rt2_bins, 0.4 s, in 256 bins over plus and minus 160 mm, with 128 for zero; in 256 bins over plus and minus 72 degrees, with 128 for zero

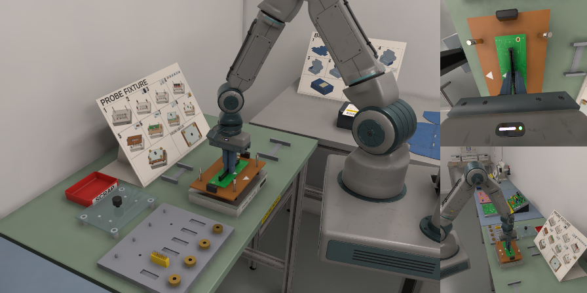R 446 -78 85, 0 0 -100, 97 -23 0, 7. Base. Camera 204 920 725, 23 -84 -48, -97 -26 0

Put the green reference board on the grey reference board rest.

0 145 124 168 128 128 128 255 128 128 128
